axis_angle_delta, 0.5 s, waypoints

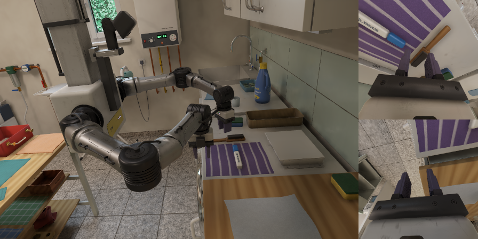R 486 -185 977, -1 0 -100, 100 -2 -1, 38. L 602 58 954, 0 0 -100, -46 89 0, 35. Base. Camera 506 -961 1499, -11 90 -42, 99 6 -12

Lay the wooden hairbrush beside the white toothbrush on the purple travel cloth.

right position: 0.0 0.0 0.0
left position: -1.6 4.5 -1.6; rotation: 0.00 0.01 -1.00 24.9
